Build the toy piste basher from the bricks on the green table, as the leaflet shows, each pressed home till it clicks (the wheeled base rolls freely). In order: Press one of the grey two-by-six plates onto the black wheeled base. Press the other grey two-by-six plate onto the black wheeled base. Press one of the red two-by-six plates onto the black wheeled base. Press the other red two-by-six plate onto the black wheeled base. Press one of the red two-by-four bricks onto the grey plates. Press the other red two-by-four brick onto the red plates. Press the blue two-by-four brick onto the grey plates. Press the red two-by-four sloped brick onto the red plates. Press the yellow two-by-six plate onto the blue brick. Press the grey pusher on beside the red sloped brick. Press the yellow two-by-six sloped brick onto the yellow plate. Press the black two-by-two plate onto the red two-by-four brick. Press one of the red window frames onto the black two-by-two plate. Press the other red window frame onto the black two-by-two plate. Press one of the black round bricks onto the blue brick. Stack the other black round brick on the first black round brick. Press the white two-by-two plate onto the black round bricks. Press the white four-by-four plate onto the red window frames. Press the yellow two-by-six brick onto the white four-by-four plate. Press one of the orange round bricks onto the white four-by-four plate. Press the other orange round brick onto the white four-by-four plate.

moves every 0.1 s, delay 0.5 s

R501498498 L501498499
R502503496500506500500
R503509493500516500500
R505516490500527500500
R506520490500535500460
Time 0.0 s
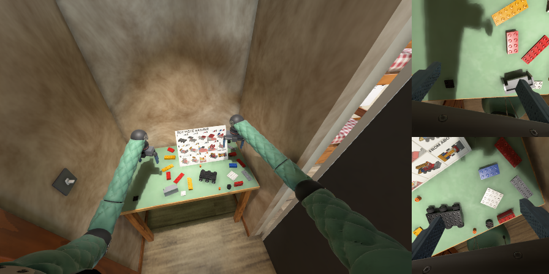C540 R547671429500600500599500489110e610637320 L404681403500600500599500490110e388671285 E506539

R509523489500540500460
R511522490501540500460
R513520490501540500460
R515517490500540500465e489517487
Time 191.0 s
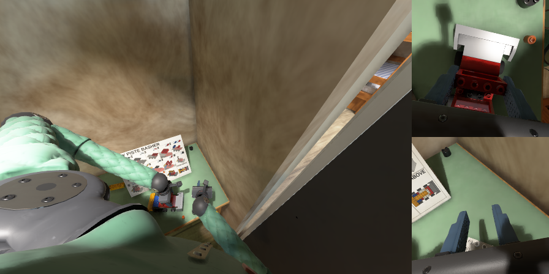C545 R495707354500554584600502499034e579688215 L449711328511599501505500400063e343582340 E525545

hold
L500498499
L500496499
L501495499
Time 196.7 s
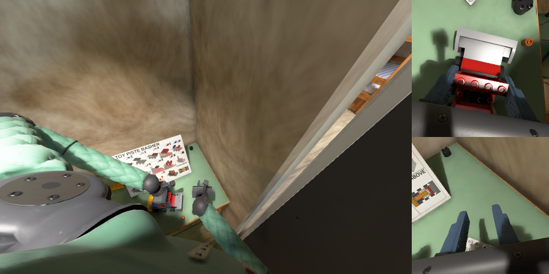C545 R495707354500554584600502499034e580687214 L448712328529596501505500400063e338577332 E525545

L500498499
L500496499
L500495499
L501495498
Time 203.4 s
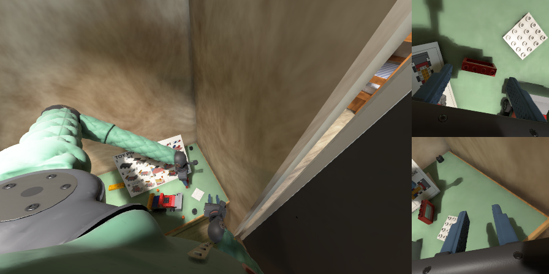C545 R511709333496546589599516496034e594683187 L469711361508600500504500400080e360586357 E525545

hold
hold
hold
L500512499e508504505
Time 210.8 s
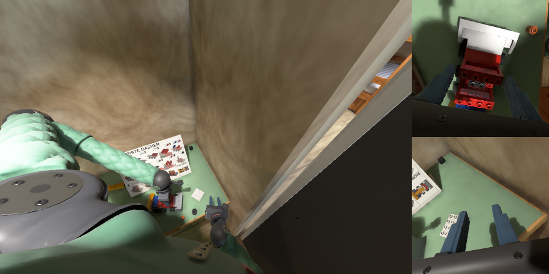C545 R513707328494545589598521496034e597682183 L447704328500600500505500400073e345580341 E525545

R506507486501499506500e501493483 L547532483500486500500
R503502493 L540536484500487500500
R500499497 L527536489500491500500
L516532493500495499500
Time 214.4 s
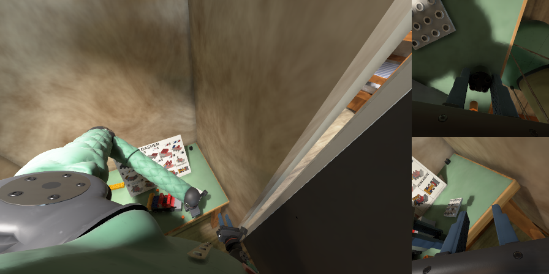C545 R523712308481539590589545499034e605670157 L482723316500600500540500408030e378614359 E525545

L436479500492509500500e445449459
L437484508498509498500
L438489515503510497500
L450500528512510496500
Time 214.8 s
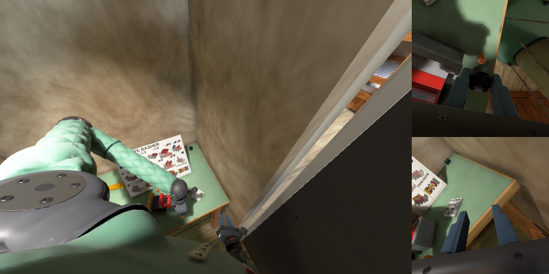C545 R523712308481539590589545499034e606670157 L461706311496598483527485405030e357592352 E525545

L464511537519508496500
L482522533516505497500
L496527521510502499500
L503519510
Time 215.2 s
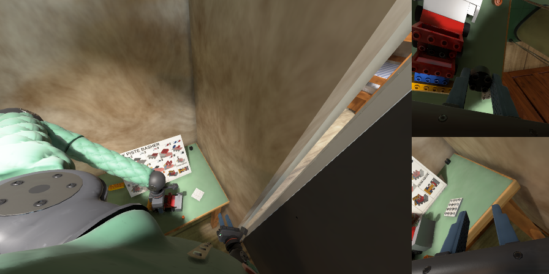C545 R524712308481539590589545499034e606670157 L434699314496598479513479403030e335572332 E525545

hold
hold
hold
hold
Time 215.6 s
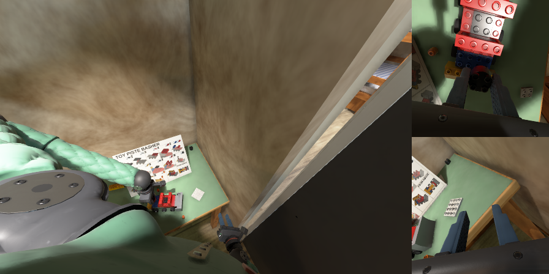C545 R524712309481539590589545499034e607670158 L425706327500600498505498400030e331567326 E525545

L500504499500500499500
L500509499
L501508498
L501504498
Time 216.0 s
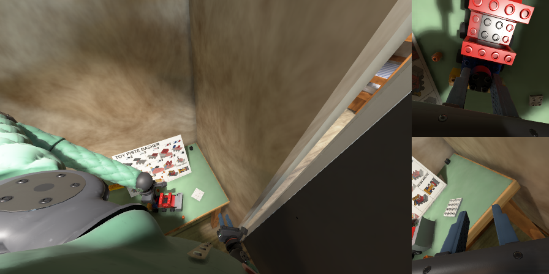C545 R524712308481539590589545499034e606670157 L425709327499600500505500400030e332570328 E525545

L500502498
L500502498
hold
L500500500
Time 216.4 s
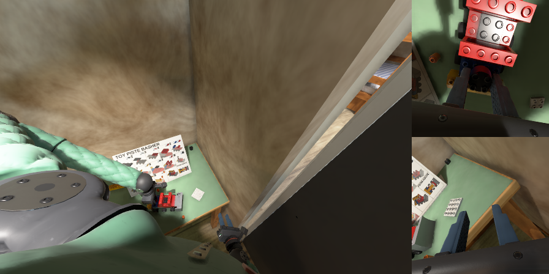C545 R524712308481539590589545499034e606670158 L425712327500600500505500400030e333571329 E525545

L500500501
L500501501
L501506499
L501510498
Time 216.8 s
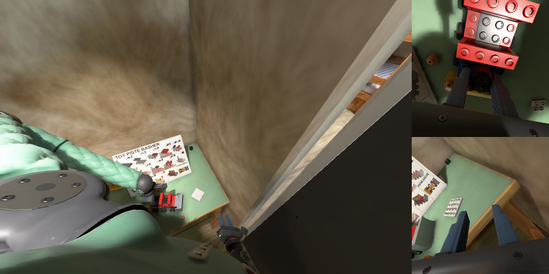C545 R524712308481539590589545499034e606670157 L425713327500600500505500400030e334572330 E525545

R500499499 L500512498
L499512498
L498512498500500500500
L498511498
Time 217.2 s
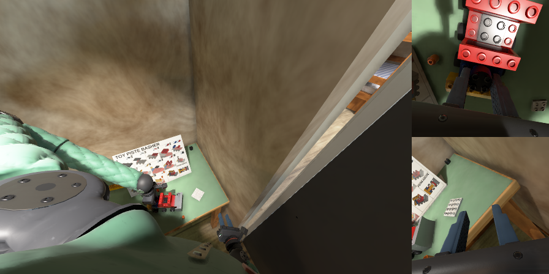C545 R524712308481539590589545499034e606670158 L425714328500600500505500400030e334572330 E525545

L498505498
L499500498
L500498498
hold
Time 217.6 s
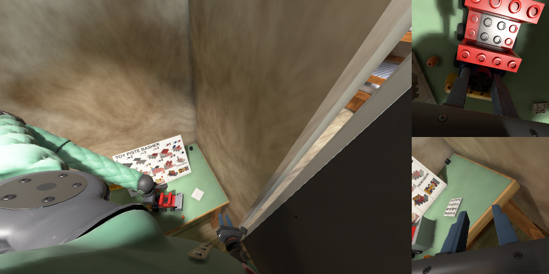C545 R523713309481539590589545499034e605670158 L425715328500600500505500400030e334573331 E525545

hold
hold
hold
hold
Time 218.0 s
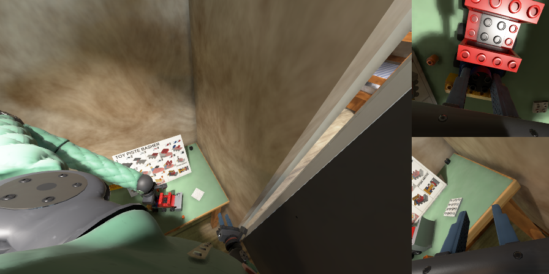C545 R523712308481539590589545499034e606670158 L425714328500600500505500400030e334573330 E525545

L500498499500500500511
hold
hold
L501492499
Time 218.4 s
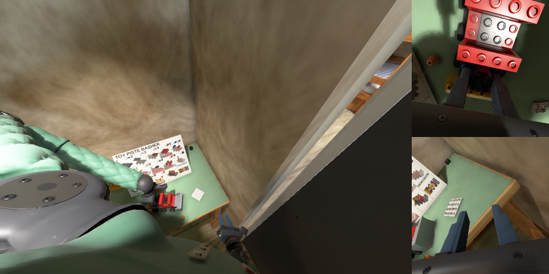C545 R524712308481539590589545499034e606670157 L425714327500600500505500400030e334573330 E525545

L501482499
L504471503499499499500
L508465508497497497500
L515468514491490494500
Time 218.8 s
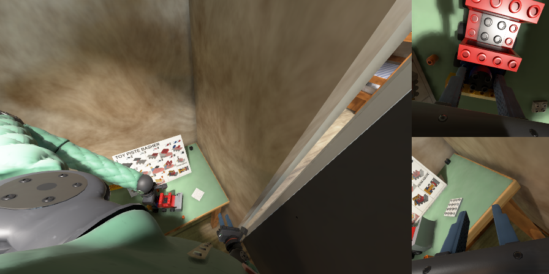C545 R524712308481539590589545499034e606670157 L425714327500600500505500400041e334573330 E525545

L522478517484480490500
L527486519478475488507
L528491519476476488500
L529492518475477489500
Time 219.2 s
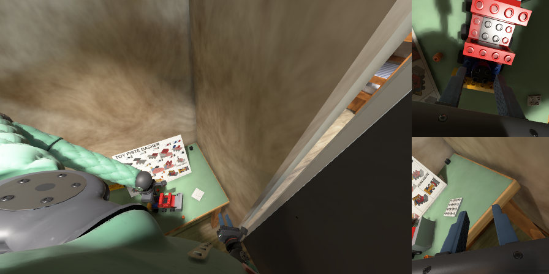C545 R524712308481539590589545499034e606670157 L426706328501600499506499400041e332569327 E525545

L531493516474478491500e517511524
L535493516472478493500
L542493520471477496500
L547495521470476501500
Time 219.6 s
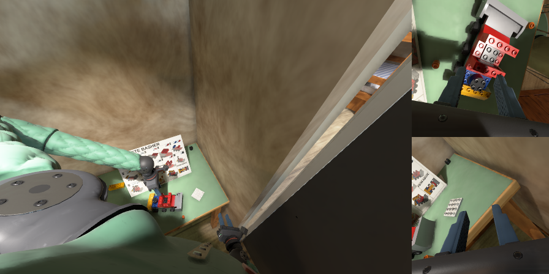C545 R524712308481539590589545499034e606670158 L437697337521594474534468412048e331565327 E525545

L553496526474475510500e536523540
L554497530481474518500e539515541
L549498532491475523500e537505538
L538499531499478525500
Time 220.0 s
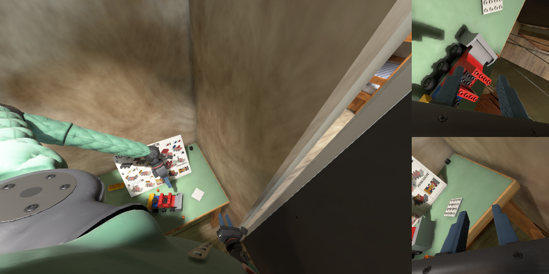C545 R524712308481539590589545499034e606670157 L451695344542576451553435445048e339571337 E525545

L530499532505479526500
L525498535509479527500
L520498537511479526500e536487531
L518497540513478525500e538485531
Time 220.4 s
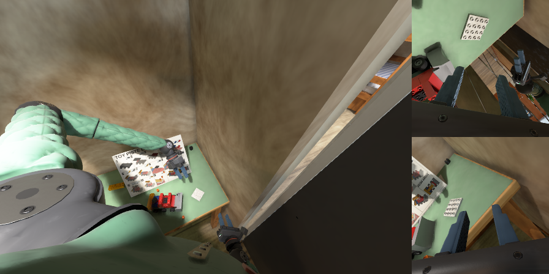C545 R523712307481539590589545499034e606670156 L472694357546571447580440489048e353577353 E525545

L515497543514477523500e539486529
L512497548516476522500
L507499548515479518500
L502502542510486511500
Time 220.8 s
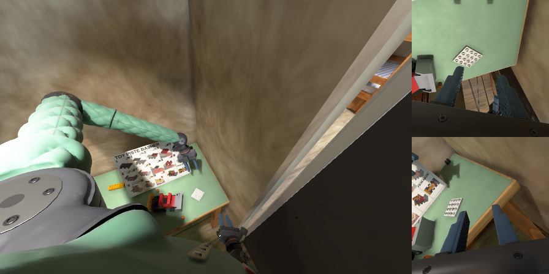C545 R523712308481539590589545499034e606670157 L483694372528590466596474512048e367573366 E525545

L496506536505493505500
L489512532502498502500e511504505
L486516529
L486517530
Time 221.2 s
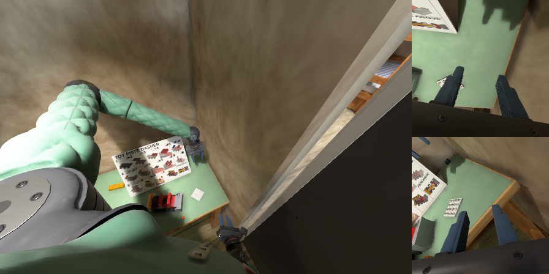C545 R523712307481539590589545499034e605670156 L487693389509599489593496537048e378568374 E525545

L486518530
L486517530
L485517529e509510503
L485517531e511510504
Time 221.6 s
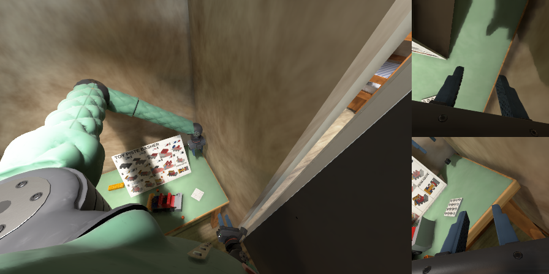C545 R523712307481539590589545499034e605670156 L485698404502600496589500545048e384569377 E525545

L486517530e511512503
L485517529e512514503
L485516530e513515503
L486517530e514516503
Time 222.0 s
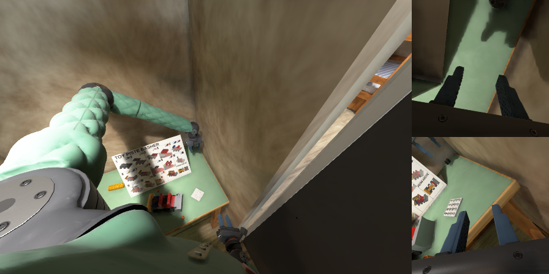C545 R523712307481539590589545499034e605670156 L478707419502600495589500545048e387573378 E525545

L488515526e516515504
L493507515e510510502
L497501504e507505502
Le504503501
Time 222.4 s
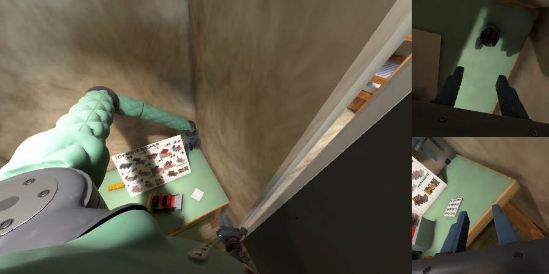C545 R523712307481539590589545499034e605670156 L471715432502600495589500545048e391578379 E525545

hold
hold
L501511500
L502523501
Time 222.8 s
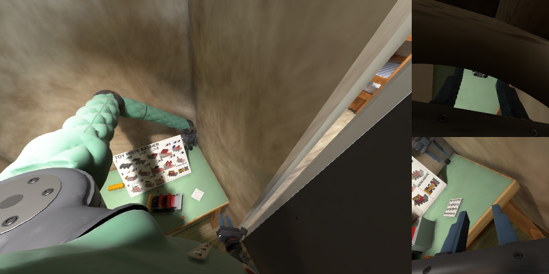C546 R523712307481539590589545499034e605670155 L468720439502600495589500545048e394581379 E525545

L502523500
L500512500
L500504499
L500500498501500500460
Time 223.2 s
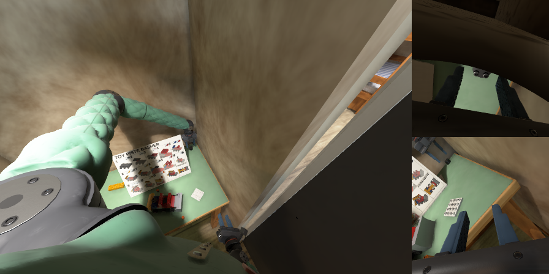C545 R523712307481539590589545499034e605670156 L468721440502600496589500545048e394582380 E525545

L501498498501500500460
L501498498500500500460
L501499499500500500464
hold
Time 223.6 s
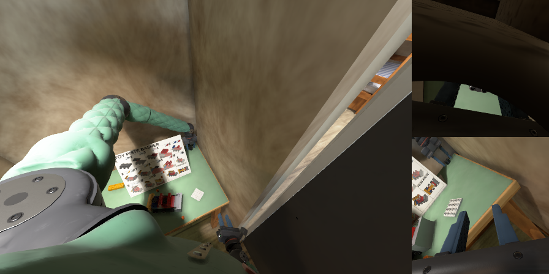C546 R523712307481539590589545499034e605670155 L468728440502600496589500545048e397587379 E525545

hold
hold
hold
hold
